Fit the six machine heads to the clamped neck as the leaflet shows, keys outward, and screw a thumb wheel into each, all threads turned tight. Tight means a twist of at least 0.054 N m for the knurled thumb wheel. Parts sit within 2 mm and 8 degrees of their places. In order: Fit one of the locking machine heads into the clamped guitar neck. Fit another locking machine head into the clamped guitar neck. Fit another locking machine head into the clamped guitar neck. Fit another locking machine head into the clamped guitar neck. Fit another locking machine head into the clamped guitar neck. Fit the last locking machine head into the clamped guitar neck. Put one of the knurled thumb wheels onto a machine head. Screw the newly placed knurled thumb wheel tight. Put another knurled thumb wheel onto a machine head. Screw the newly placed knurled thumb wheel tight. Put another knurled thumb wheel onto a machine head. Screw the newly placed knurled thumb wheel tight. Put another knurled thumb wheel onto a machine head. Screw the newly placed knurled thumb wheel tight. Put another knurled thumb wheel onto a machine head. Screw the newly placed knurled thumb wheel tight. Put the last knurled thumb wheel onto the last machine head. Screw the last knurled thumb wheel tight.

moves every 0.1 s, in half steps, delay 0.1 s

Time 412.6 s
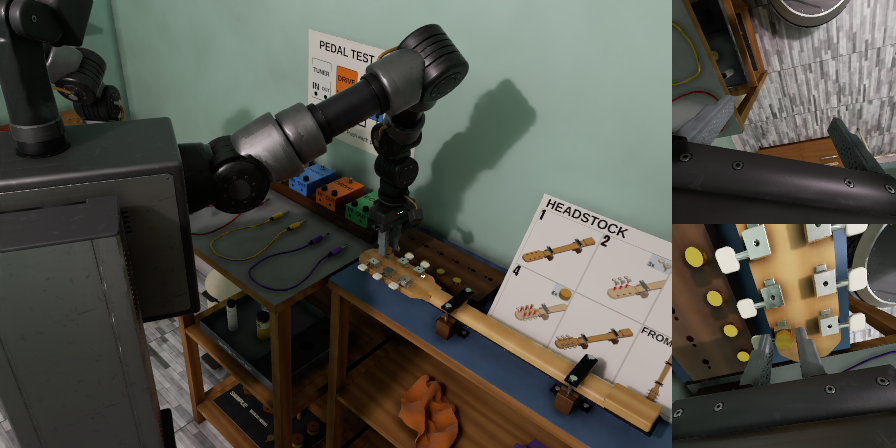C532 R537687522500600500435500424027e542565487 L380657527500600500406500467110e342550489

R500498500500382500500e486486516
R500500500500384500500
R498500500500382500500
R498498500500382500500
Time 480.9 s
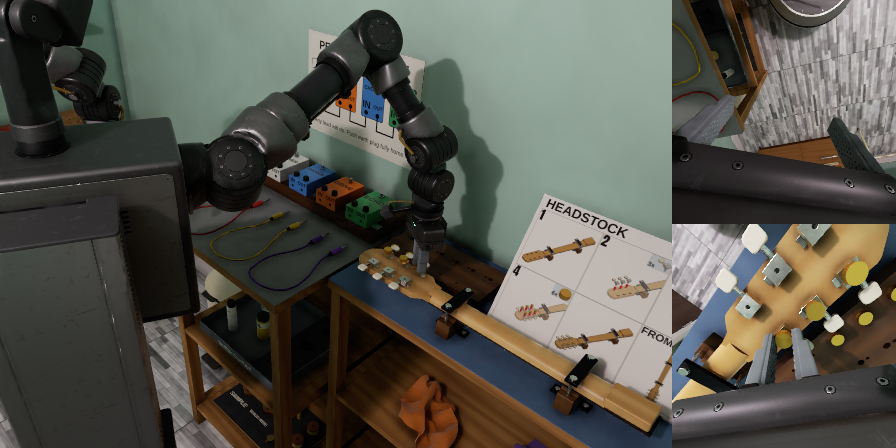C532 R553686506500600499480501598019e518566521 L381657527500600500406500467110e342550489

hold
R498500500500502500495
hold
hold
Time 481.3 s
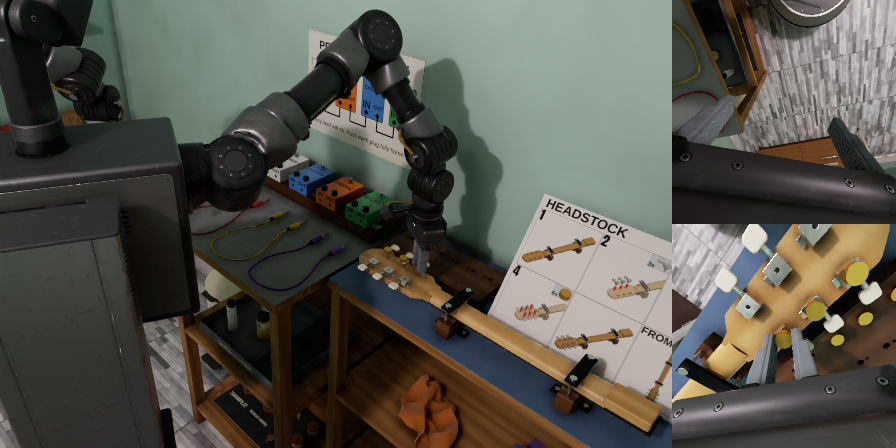C532 R553686506500600499480501598018e518566521 L380657527500600500406500467110e342550489

R500500500500550500500
R500500498500600500500e513488482
R500500498502624500500
R500500498500626500500e515486478
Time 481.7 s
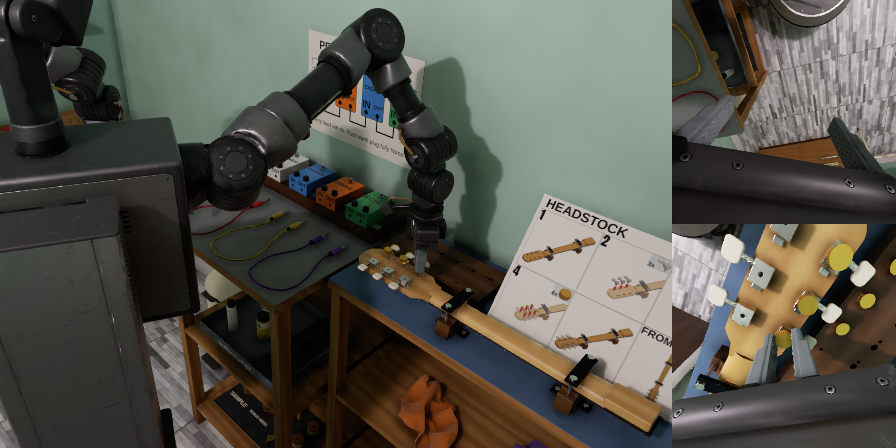C532 R553686506500600499513501599018e519565519 L380657527500600500406500467110e342550489

R500500498500628500500
R498500498500628498500e513488480
R498500500500628498500
R498502500500628500500
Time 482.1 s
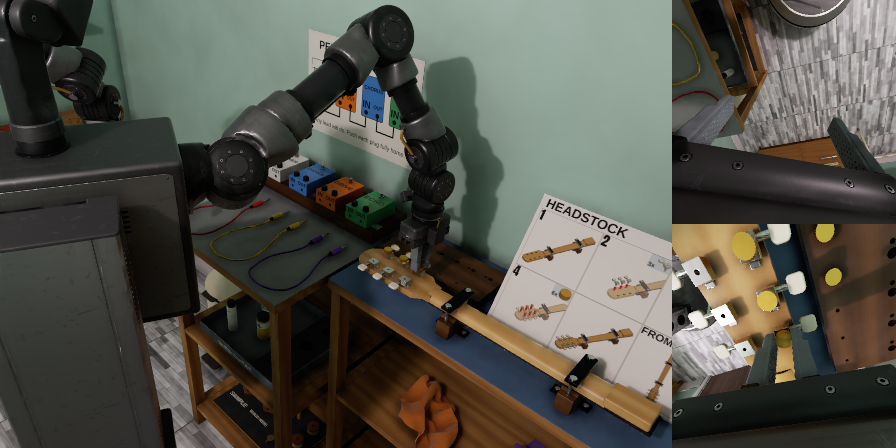C532 R553686506500600500585500552018e522562514 L381657527500600500406500467110e342550489

R500502500500628500500e515492478
R500502500500628500500
R500502498500628500500
R500502500500630500500e513492478
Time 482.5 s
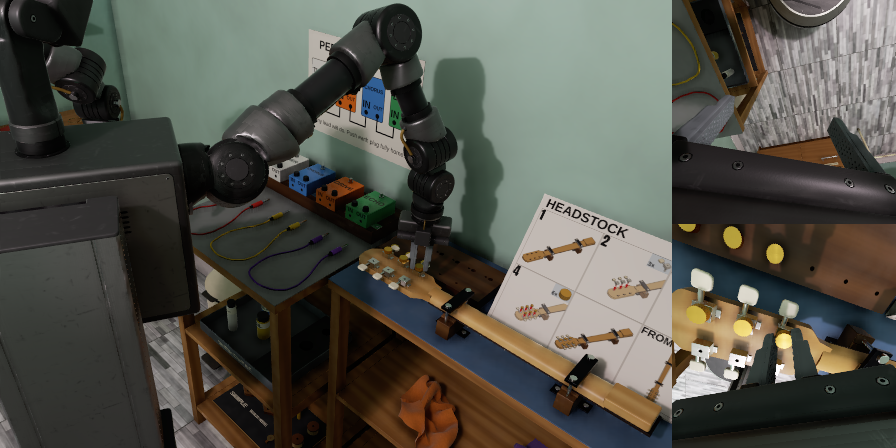C532 R553686506500600500594500467018e525560509 L380657527500600500406500467110e342550489

R500502500500628500500
R498502500500628500500
R498502500500628500500e516494474
R498502500500628500500
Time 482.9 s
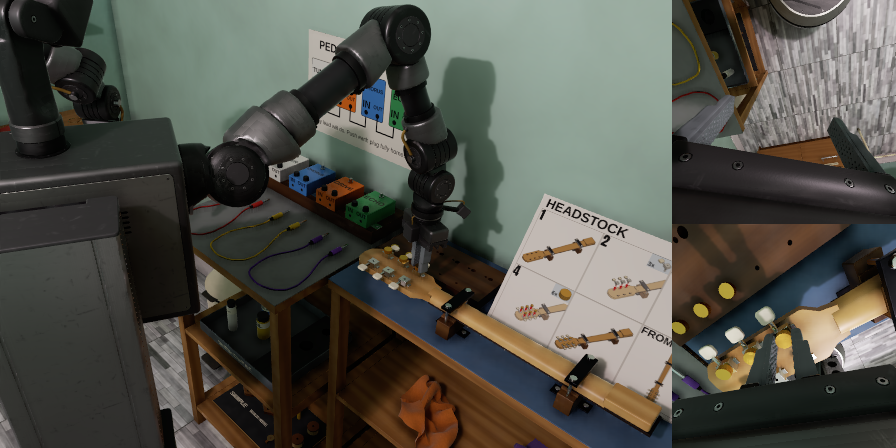C532 R553686506500600500533500405018e528558504 L380657527500600500406500467110e342550489

R500502500500628500500
R498502500500628500500e515498478
R498502500500628500500
R498502500500630500500
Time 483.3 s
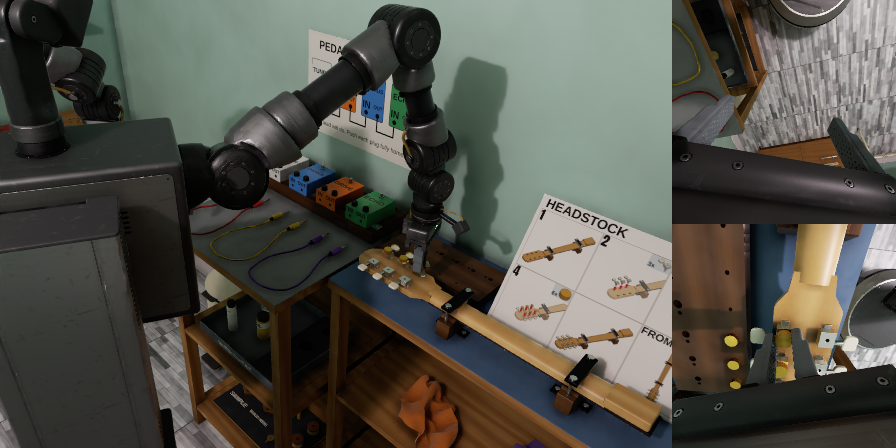C532 R553686506500600500447500415018e531557499 L380657527500600500406500467110e342550489

R500502500500628500500e516502476
R500502500500628500500
R500502500500628500500
R500502500500620500500e513504478
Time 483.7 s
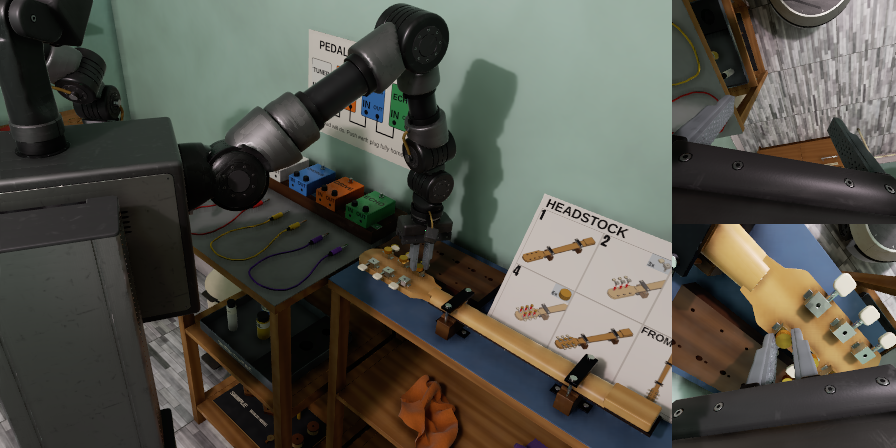C532 R553686506501600500401501490018e534557494 L380657527500600500406500467110e342550489

R500502500502578500500
hold
R500502500500506500500
hold
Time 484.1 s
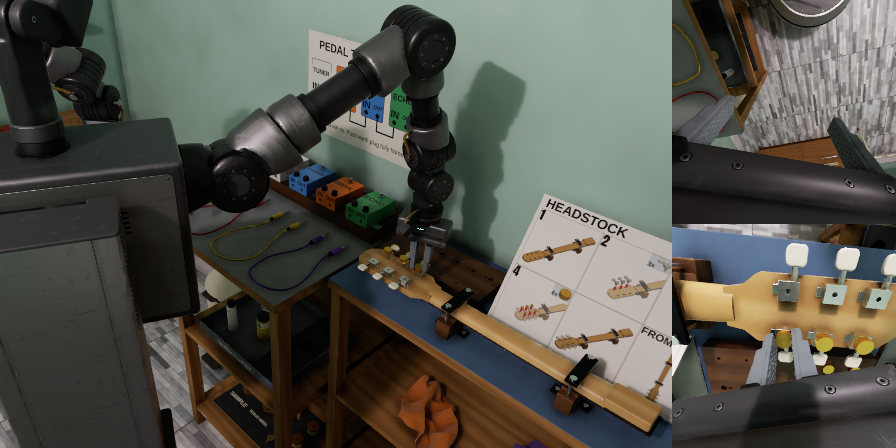C532 R553686506500600500411500545018e536557490 L380657527500600500406500467110e342550489

hold
R500502500500498500510
hold
hold
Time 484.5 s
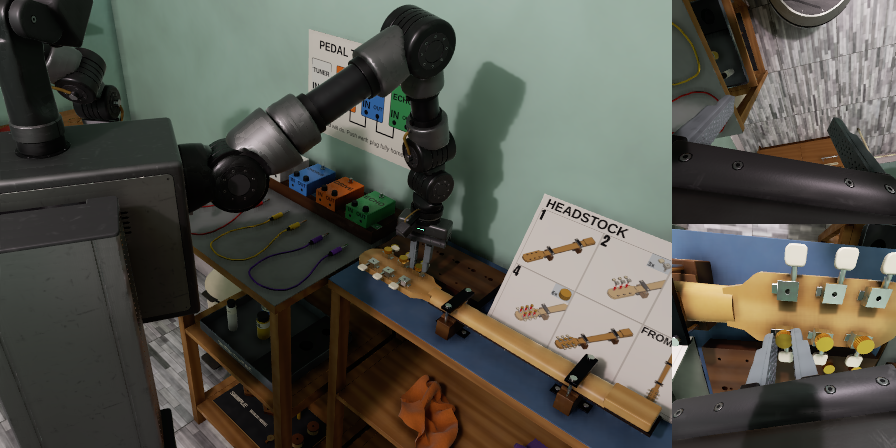C532 R553686506500600500411500545022e536557490 L380657527500600500406500467110e342550489

hold
R500498500500474500500
R500498498500426500500
R500498500500388500500e486498524
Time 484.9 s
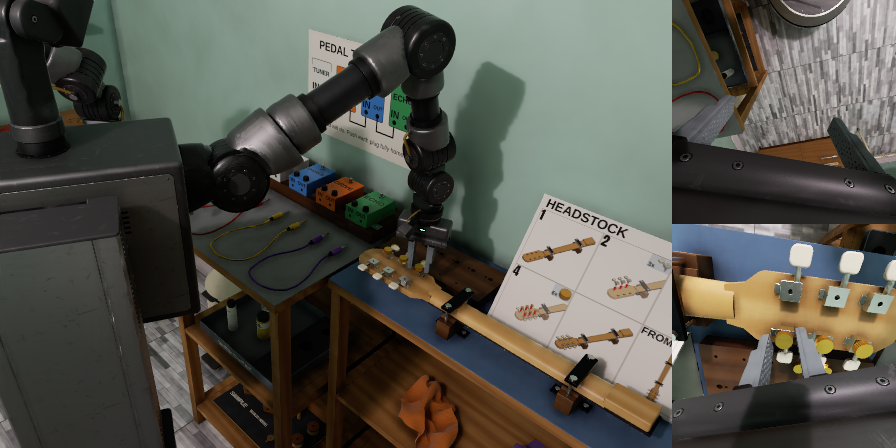C532 R553687506500600499406500534028e536557491 L381657527500600500406500467110e342550489

R500500500500374500500
R500500502500372500500
R500500500500372502500e484500526
R500498500500374502500
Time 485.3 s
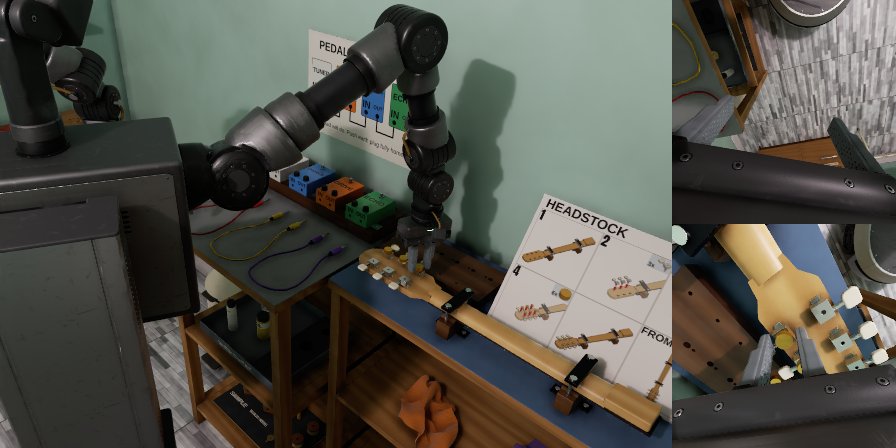C532 R553687506500600500413500451028e533557495 L380657527500600500406500467110e342550489

R500498498500374500500
R498498500502374500500e484502526
R498500500500374500500
R500500500500374500500
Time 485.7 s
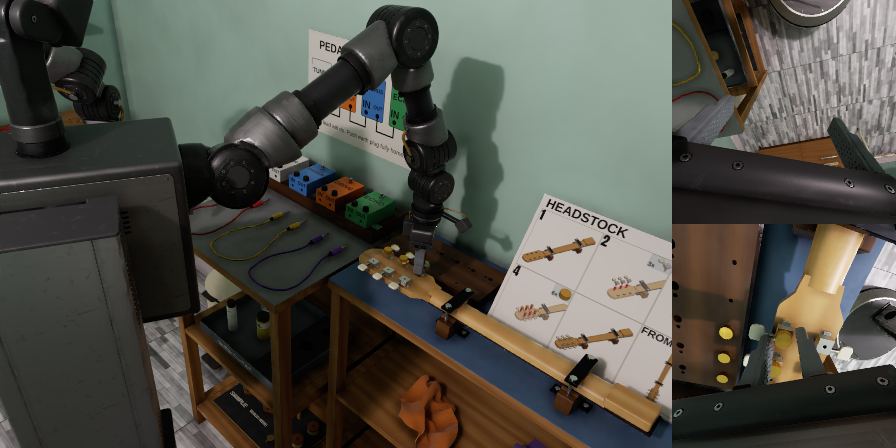C532 R553686506500600500483500402028e530557500 L381657527500600500406500467110e342550489

R500500500500372500500e484506526
R500498498500372500500
R498498500500374500500
R500498500500374502500e484508524
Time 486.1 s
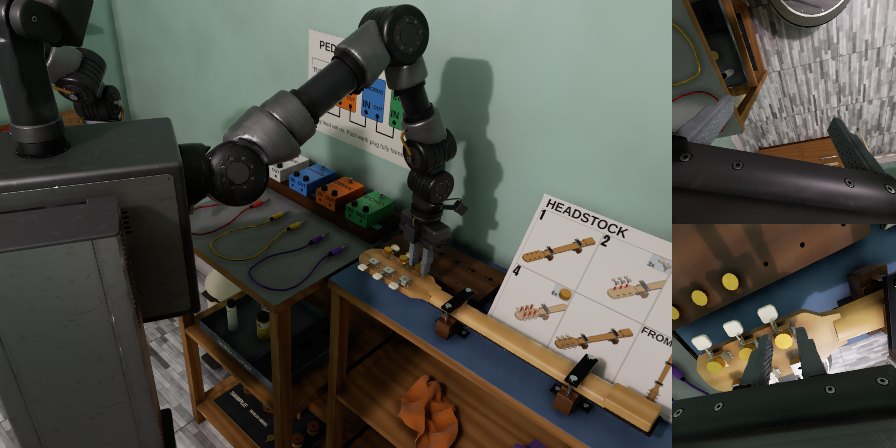C532 R553686506500600499565499424028e527559506 L381657527500600500406500467110e342550489

R500500500500372502500
R500500500500374500500e484512526
R500500500502374500500
R498498498500376502495e486512524
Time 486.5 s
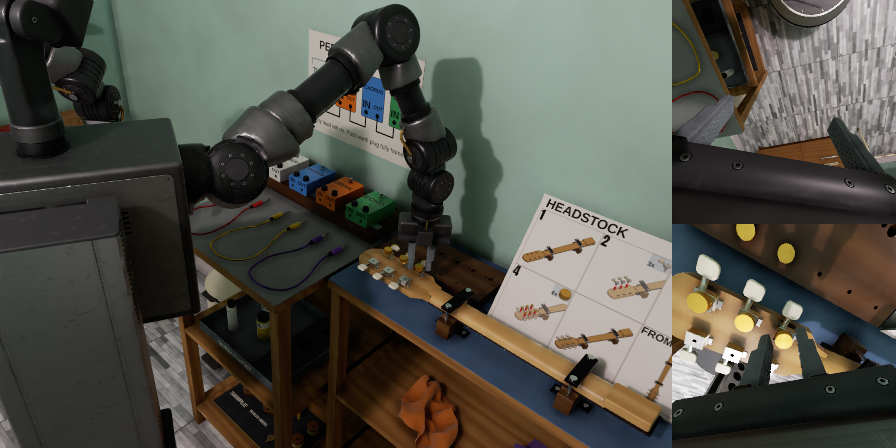C532 R553686506500600500600500503028e524560511 L381657527500600500406500467110e342550489

R500498498500374502500
R500500500500400500495
R500500500500446500500
R498500500500484500495
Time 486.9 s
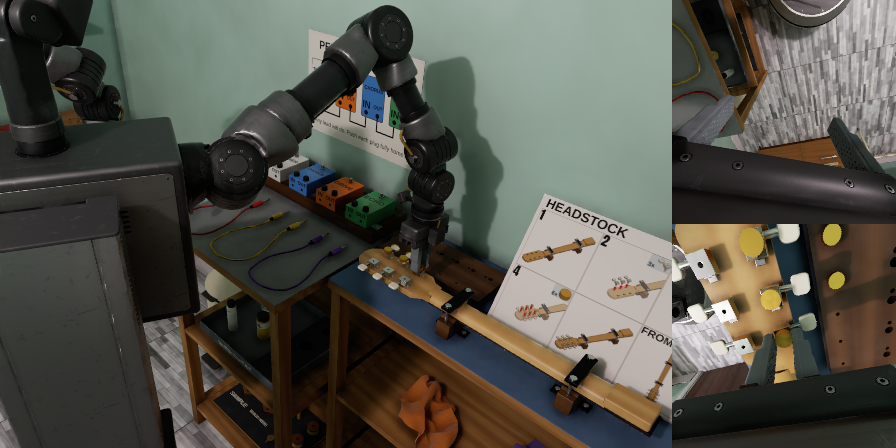C532 R553686506500600500571500570019e521562515 L380657527500600500406500467110e342550489

hold
R500500500500500500495
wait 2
R498500500500546500500e503498496
R498500500500592500500
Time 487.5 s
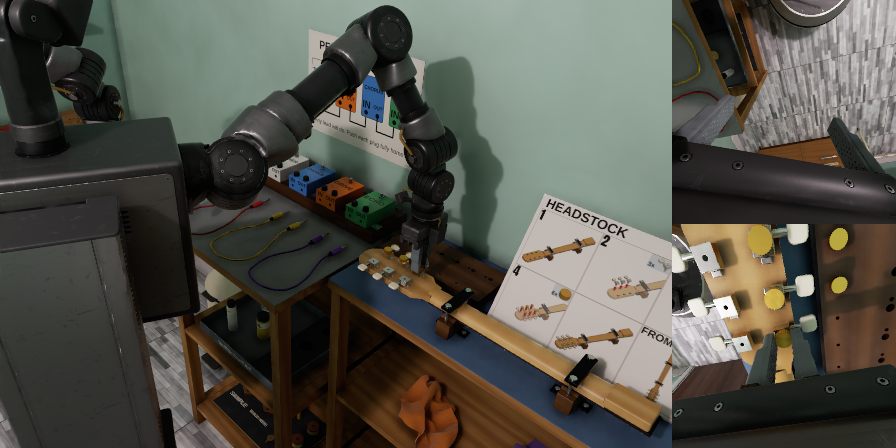C532 R553686506500600499569500572018e521563515 L380657527500600500406500467110e342550489

R498500500500616500500
R500502500502618500500e513490480
R500502500502618498500
R500502500500620498500
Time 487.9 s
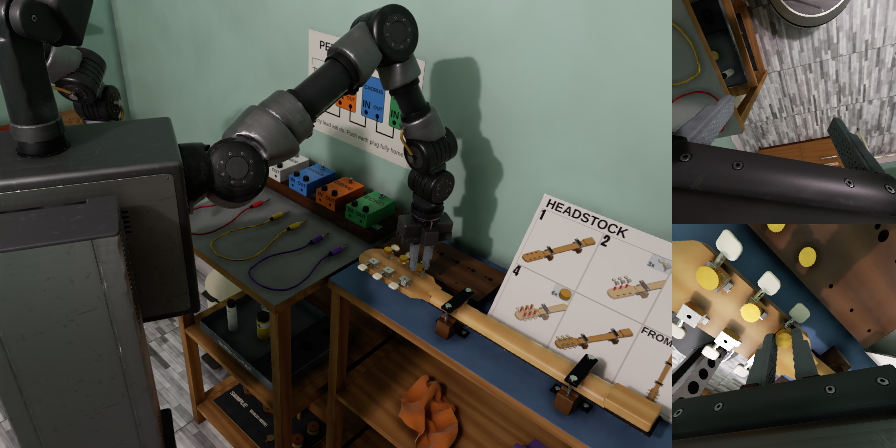C532 R553686506500600500600500509018e523561512 L381657527500600500406500467110e342550489

R498502500500618500500
R500502500500618500500e516492476
R500502500500618500500
R500502500500620500500e513496480
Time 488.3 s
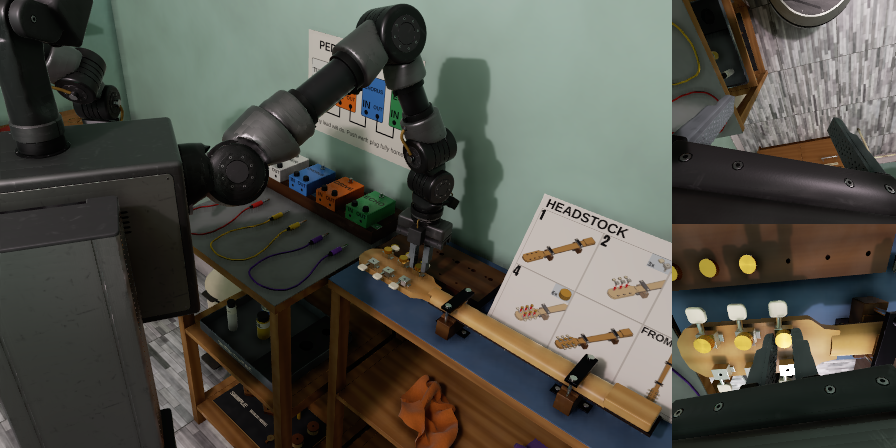C532 R553686506500600500574500433018e526559507 L380657527500600500406500467110e342550489

R500502500500620500500
R500502498500618500500
R500502498500618500500e513496478
R500502498500618500500
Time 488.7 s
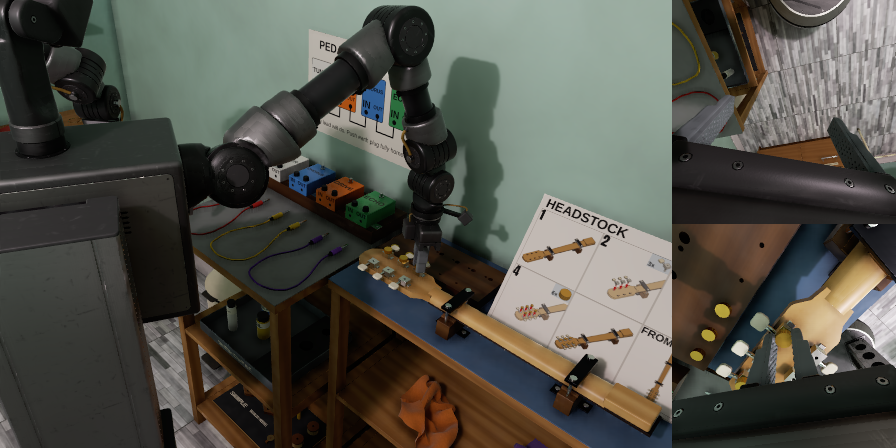C532 R553686506500600500500500400018e529558502 L380657527500600500406500467110e342550489

R500502498498620500500
R500502498498620500500e515502480
R500502498500620500500
R498502498500618500500
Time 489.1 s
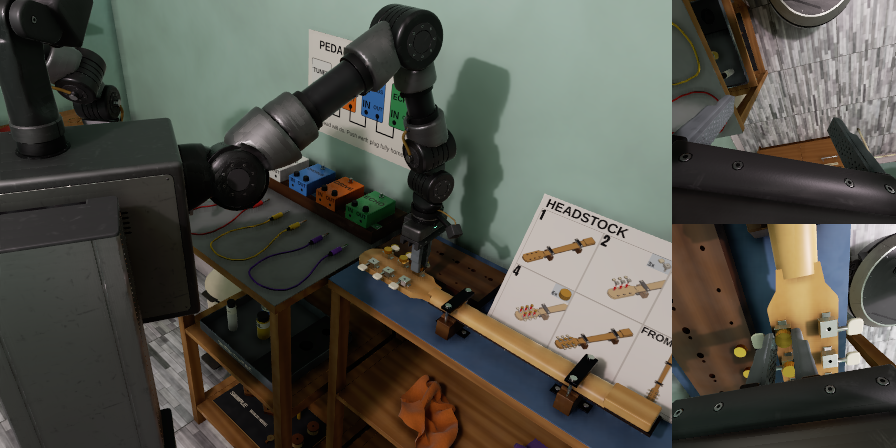C532 R553686506500600500426500433018e532557497 L380657527500600500406500467110e342550489

R498502498500618500500e513502480
R498502498500620500500
R498502498500620500500
R498502498500612502500
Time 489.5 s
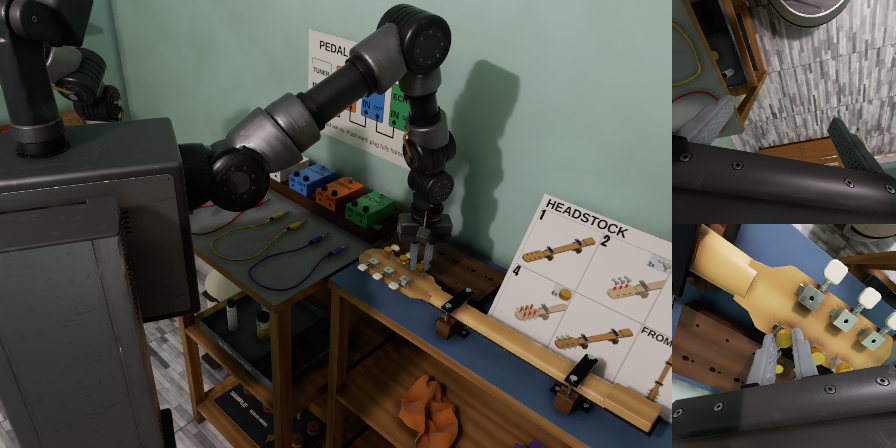C532 R553686506501600500400501508018e535557493 L381657527500600500406500467110e342550489

R498502498500574502500e508504489
hold
hold
hold
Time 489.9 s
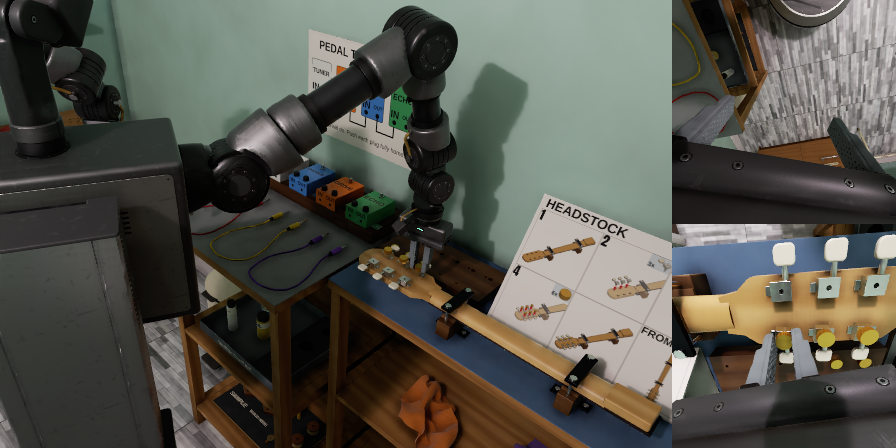C532 R553687506500600500418500558018e536557490 L381657527500600500406500467110e342550489

R500502500500502500500
hold
hold
hold
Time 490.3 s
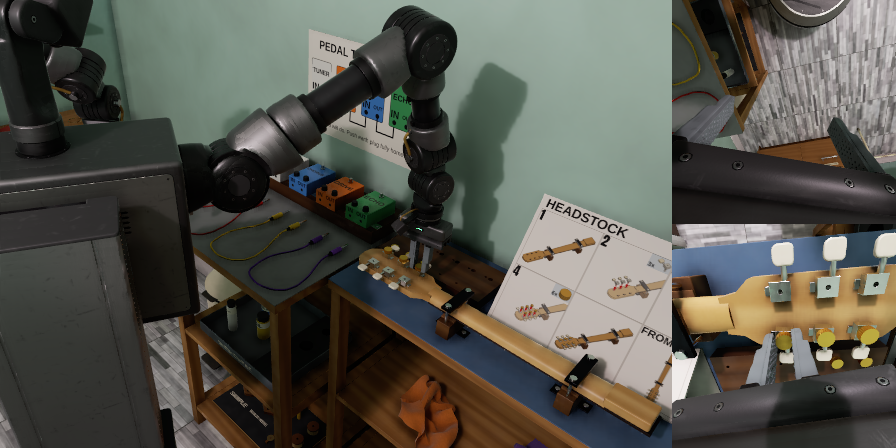C532 R553687506500600500419500559018e536557490 L380657527500600500406500467110e342550489

R500502500500500500510
R500502500500500500509
hold
R500500500
R500498500500478500500
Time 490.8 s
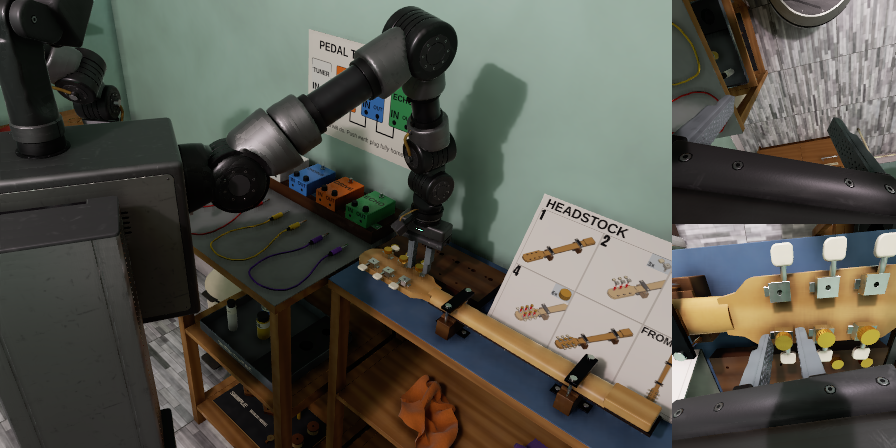C532 R553687506500600500419500559027e536558490 L381657527500600500406500467110e342550489

R500498500500440500500
R500498500500410500500
R500498500500398500500e487498522
R500498500500398500500
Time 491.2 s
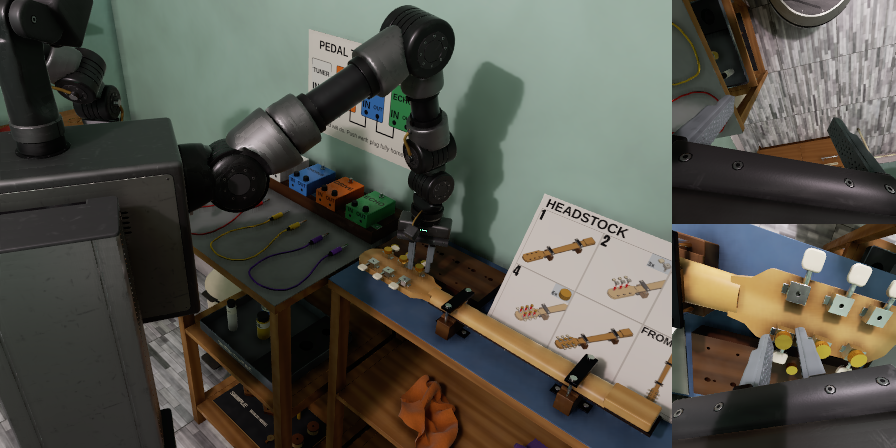C532 R553687506500600500402500518027e536557491 L380657527500600500406500467110e342550489

R500498500500398500500
R500498500500398500500e487500522
R500500498500396500500
R500500500500396500495
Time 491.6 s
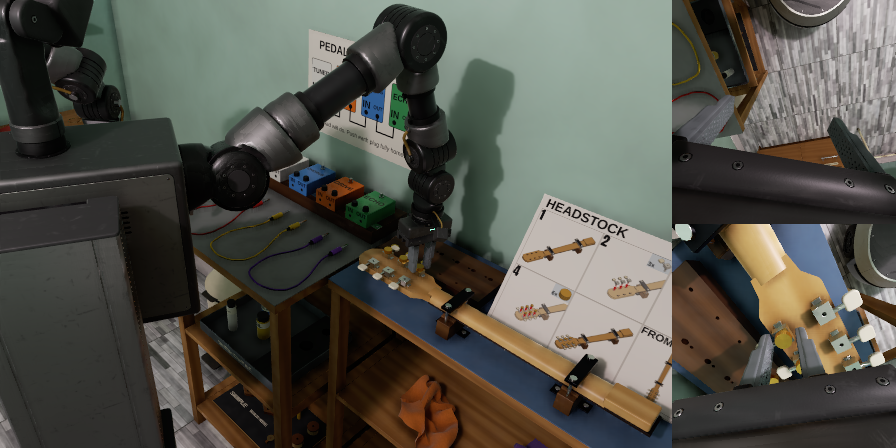C532 R553686506500600499414500449027e533557496 L381657527500600500406500467110e342550489

R498498500500398500500e487500520
R500498500500420500500
R500500500500456500495
hold
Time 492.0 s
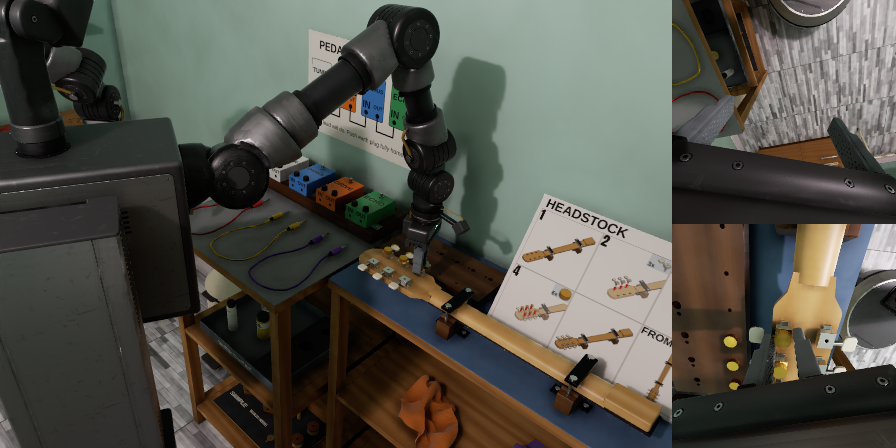C532 R553686506500600499460500408019e530557500 L381657527500600500406500467110e342550489

R500500500500500500495
hold
hold
hold
R498500500502540500500
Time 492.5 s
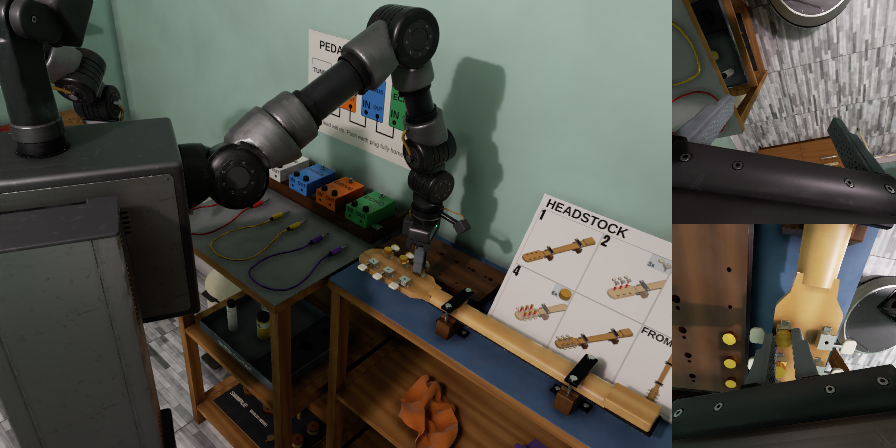C532 R553686506500600499461499408018e530557500 L381657527500600500406500467110e342550489

R498500500502580500500e508498487
R498500498500602500500
R498500498498606500500
R498500498500606500500
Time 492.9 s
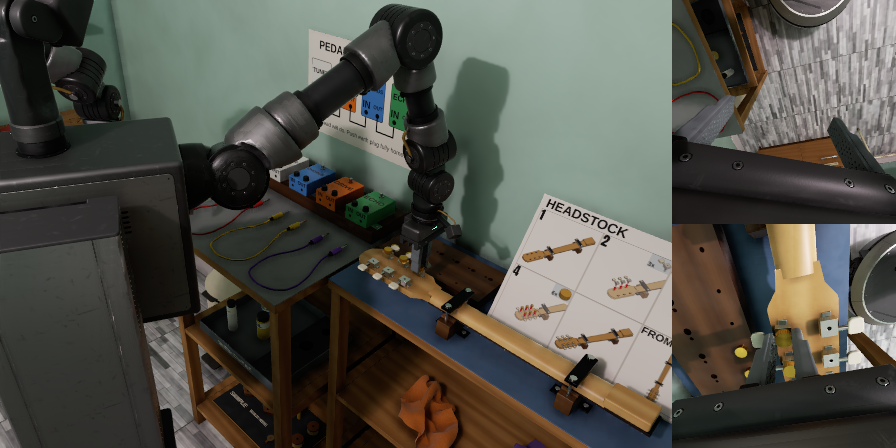C532 R553686506500600500426500433019e532557498 L381657527500600500406500467110e342550489

R498500498500606500500
R498500498500606500500e511502483
R498500498500606500500
R496500497500606500500
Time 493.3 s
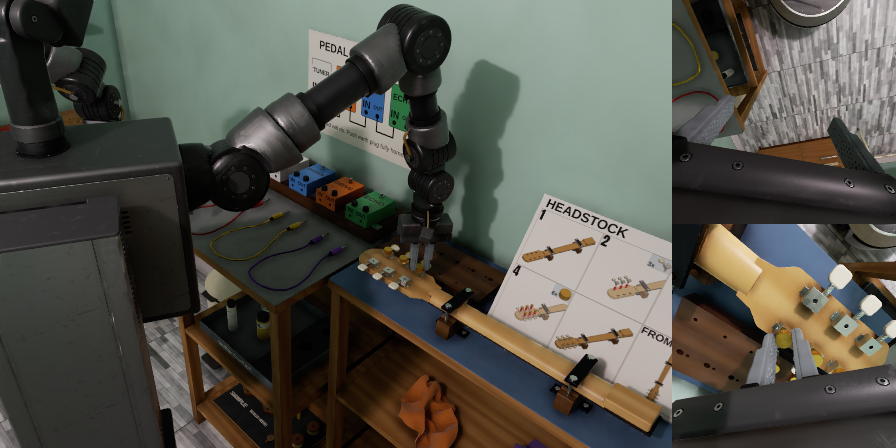C532 R553686506500600500400500499019e534557493 L381657527500600500406500467110e342550489

R498500500500598500500
R498500500500564502500
R498500500500528502500
hold
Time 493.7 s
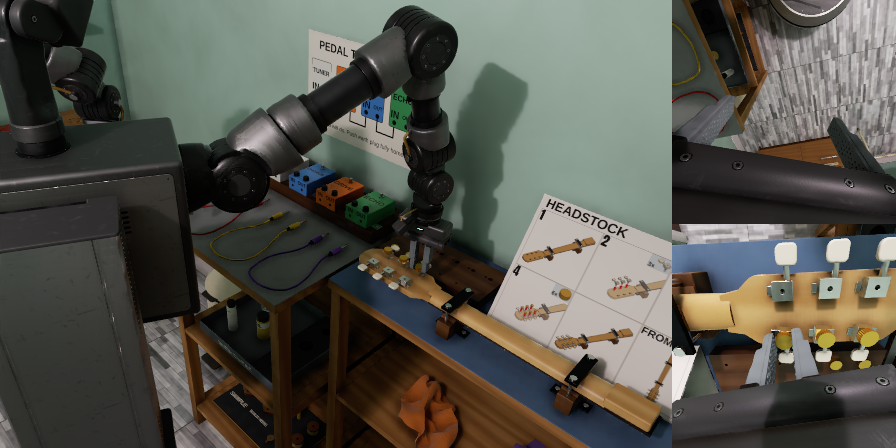C532 R553686506500600499419500558019e537557489 L381657527500600500406500467110e342550489

hold
R500500500500500500513
hold
hold
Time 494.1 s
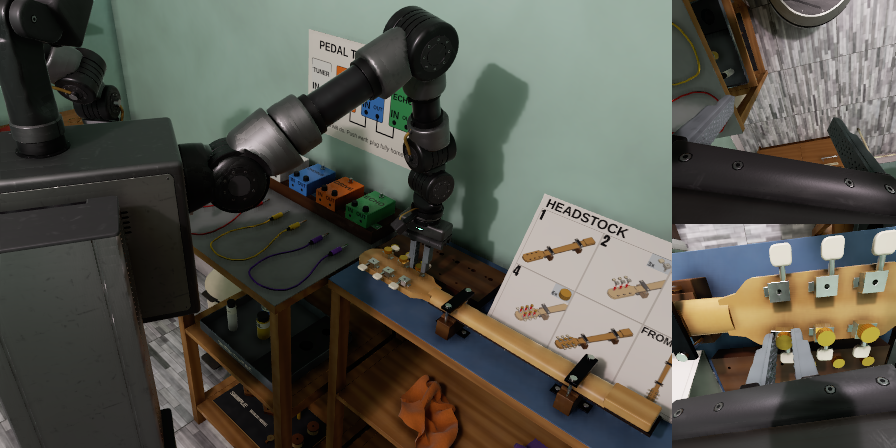C532 R553686506500600499420500560018e537558489 L381657527500600500406500467110e342550489

hold
R500498500500498498500
R500492500500486500500e493492507
R500486500500470500500e487486508
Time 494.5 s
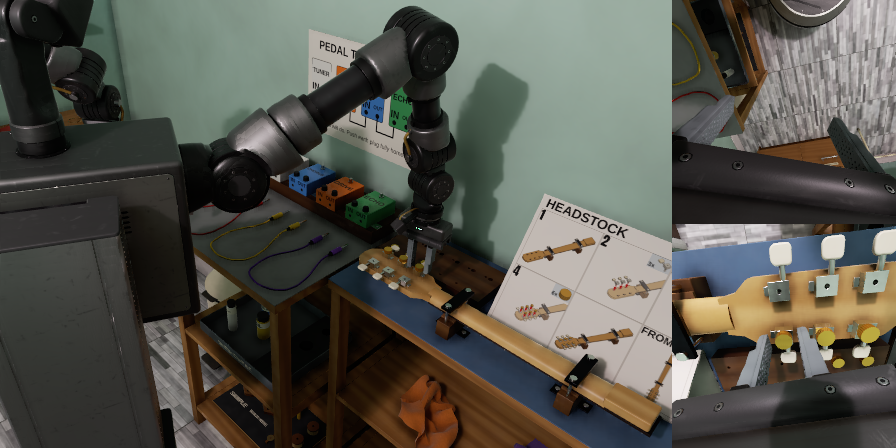C532 R553686506500600499419501559031e537558489 L381657527500600500406500467110e342550489

R499478504500444500500e482480510
R501474508500422500500e478478513
R506478517500404500500e479484521
R508488525500396500500e482496528
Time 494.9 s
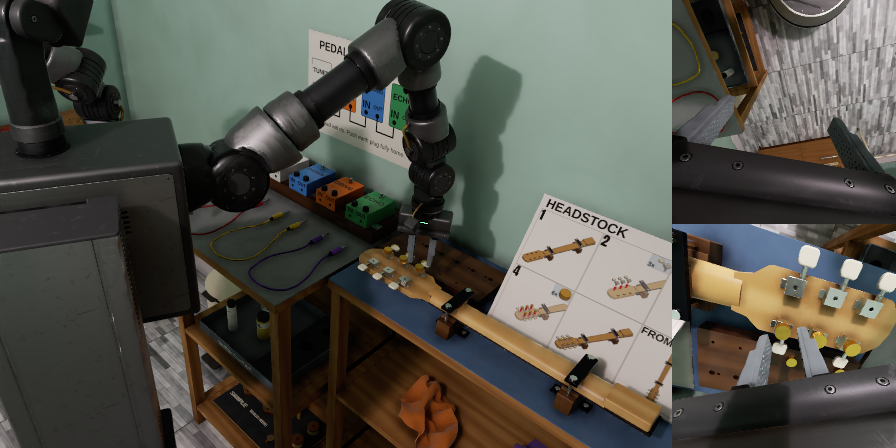C532 R553682507500600499402500520031e533554491 L380657527500600500406500467110e342550489

R511496534500390502500e485504532
R513502536500392502500e485510534
R513504538500390500500e485514536
R511506536502392500500e485516536
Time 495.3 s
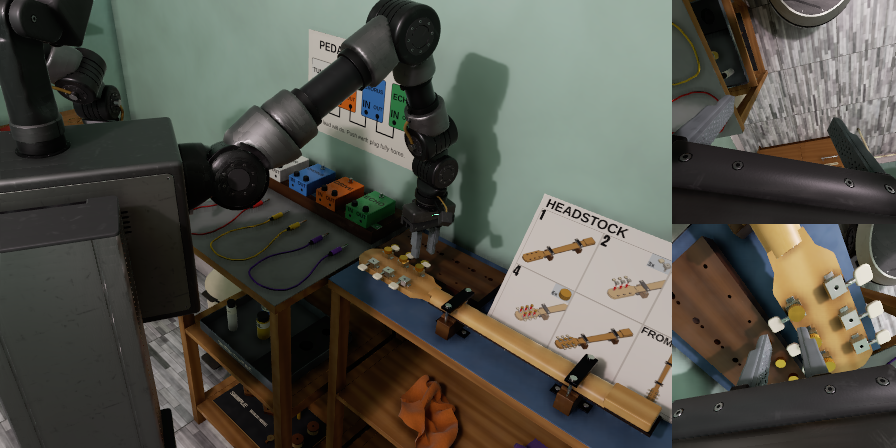C532 R556682514500600499415500448031e530554497 L381657527500600500406500467110e342550489

R509508534500392500500e489520537
R512514530500390500500e488524539
R510520530500392500500e488528539
R510524530502392500500e491532537
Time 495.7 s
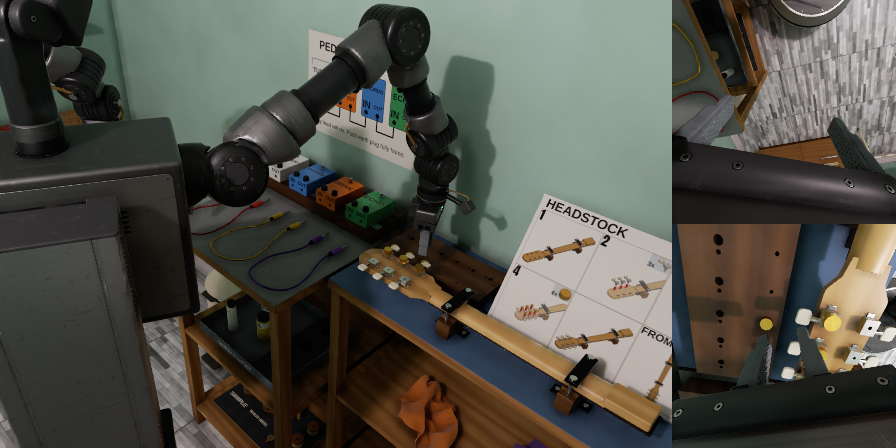C532 R558684520500600499475499403031e527558505 L380657527500600500406500467110e342550489

R508526527502402500500e493534533
R507526521500416500500e496534530
R506530513500444500500e499534522
R503530508500466500500
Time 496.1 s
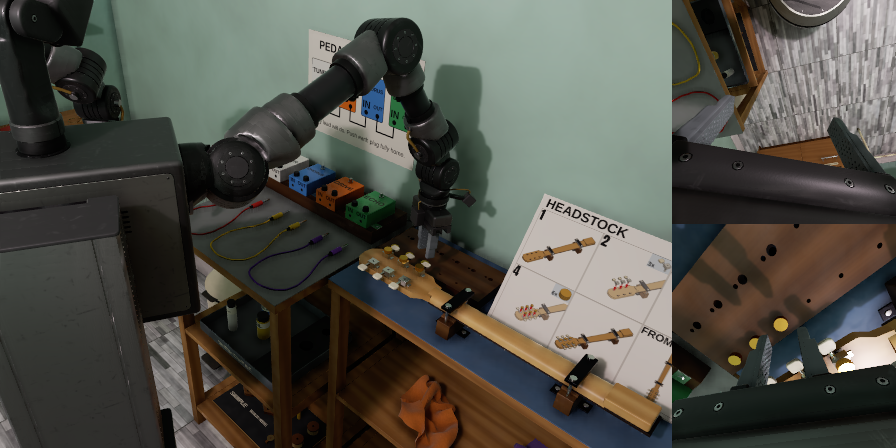C532 R560689525500600499538499407031e526565512 L381657527500600500406500467110e342550489

R502526502
R500516502
R500508500502500500500
hold
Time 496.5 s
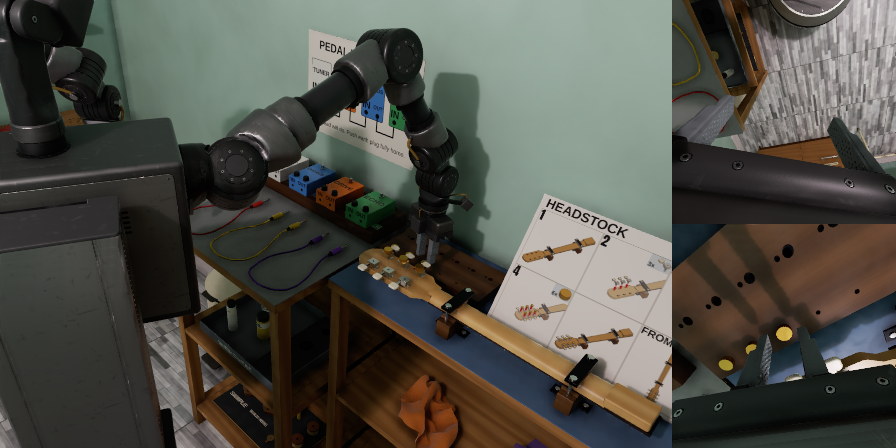C532 R560694526500600499546499411031e527570514 L381657527500600500406500467110e342550489

hold
hold
R498506498
R498514498
R500520498
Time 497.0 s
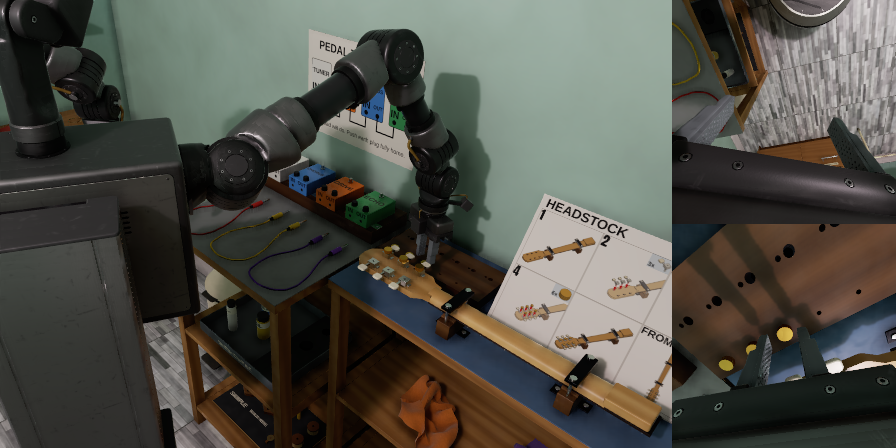C532 R560694526500600500546500411031e527571514 L380657527500600500406500467110e342550489

R500520498
hold
hold
hold
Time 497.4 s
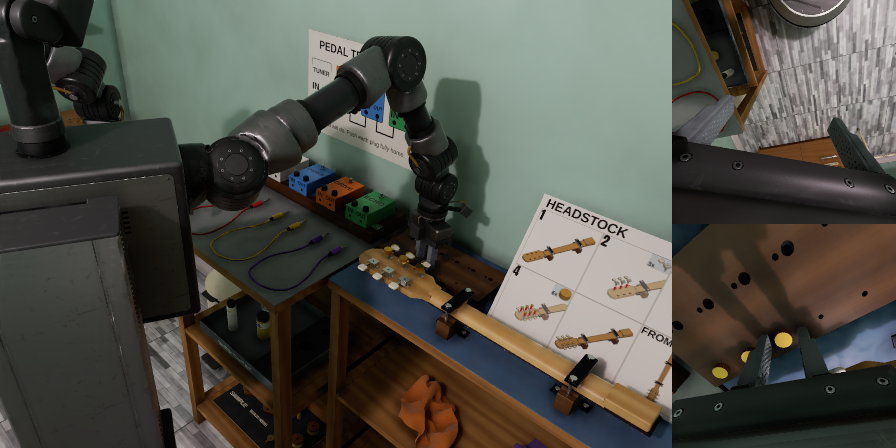C532 R560698526500600500546500411031e528573514 L381657527500600500406500467110e342550489

R500500500500500500469
R500500500
hold
hold
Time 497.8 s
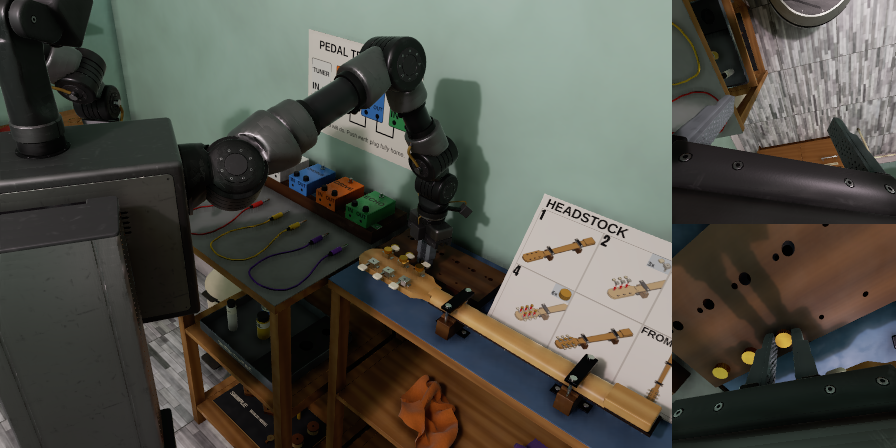C532 R560698526500600500546500411018e529574514 L380657527500600500406500467110e342550489

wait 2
R500492500
R498482500500498500500
R496468499500486500500
R492456497500468500500
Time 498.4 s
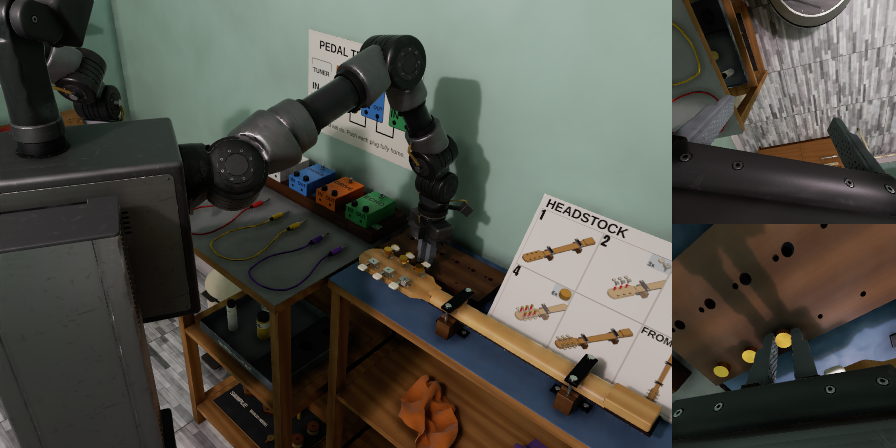C532 R560697526500600500547500412018e528572514 L381657527500600500406500467110e342550489

R487450494498442500500
R481450491500418500500e454464524
R477450491500400500500
R475452490500392500500
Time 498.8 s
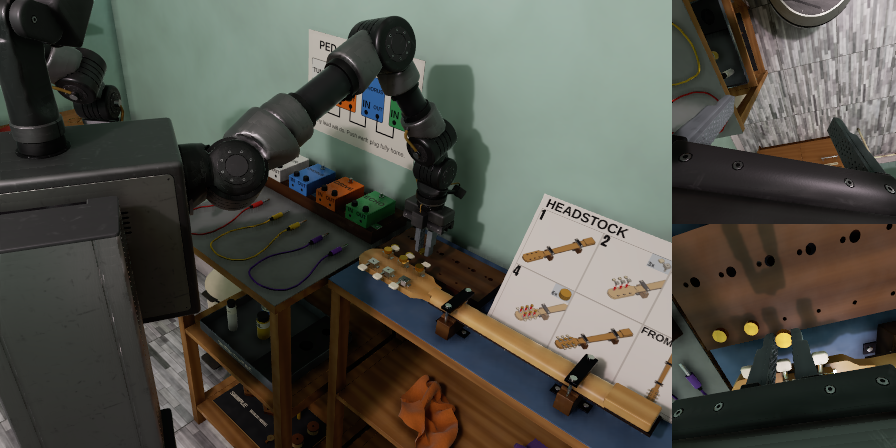C532 R558687525500600500576500435018e522565516 L381657527500600500406500467110e342550489

R471460490500390500500
R468468485500390502500e464474511
R460480482498388502500e471476506
R454490481498390502500e480474497
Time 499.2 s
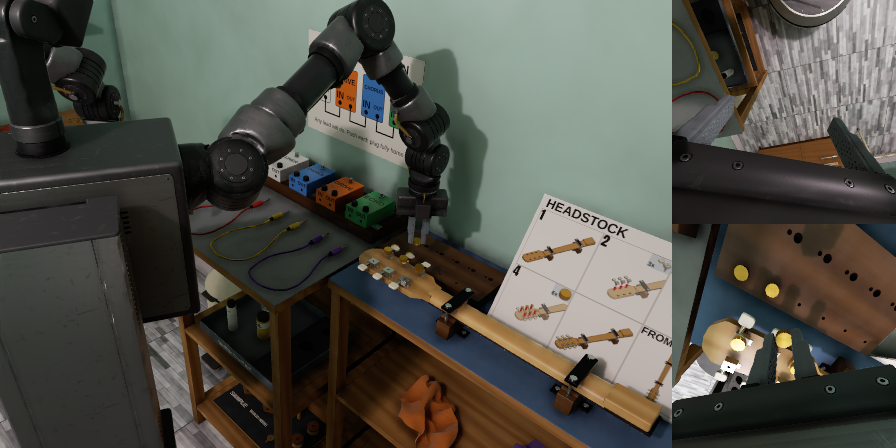C532 R552679523501600500600499505018e512559520 L380657527500600500406500467110e342550489

R450496481500390500500e487472490
R449496478500388500500e494470483
R451496479500388500500e502468474
R451496479500388502500e519464454
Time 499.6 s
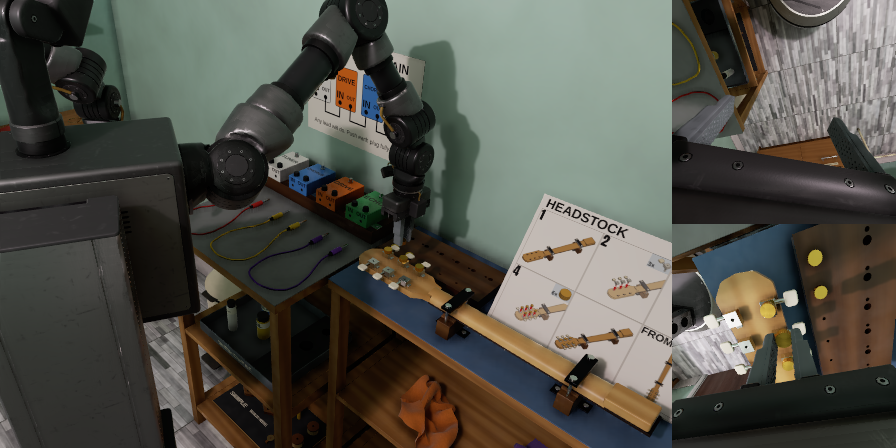C532 R543678519501600500568500573018e509553519 L381657527500600500406500467110e342550489

R449496478498390502500e536464436
R451496479498394502500e528472449
R458502482500406500500
R466512485500424500500
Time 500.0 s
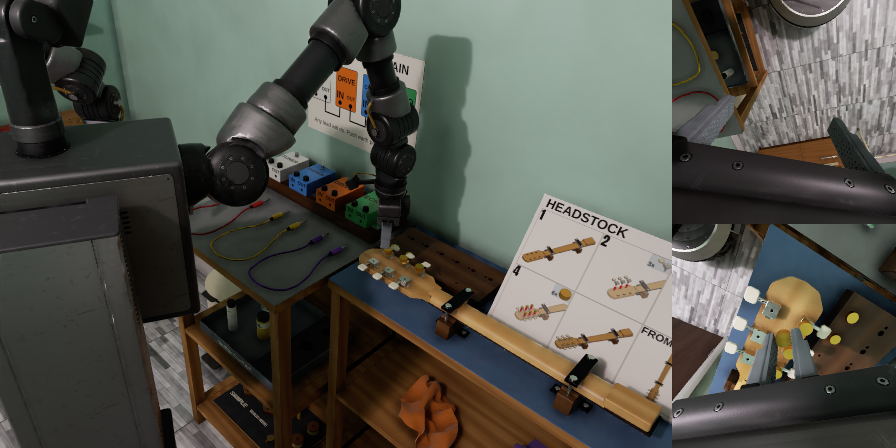C532 R533677515500600500498500600018e514547509 L381657527500600500406500467110e342550489

R479522493500454500500
R488528496498478500500
R498524498
R500518500500498500500
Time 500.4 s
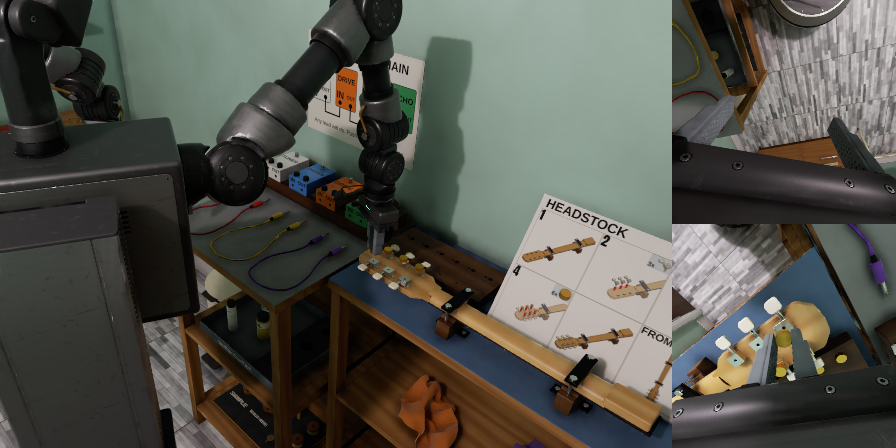C532 R528681513500600499462501592018e515549510 L380657527500600500406500467110e342550489

hold
hold
hold
hold
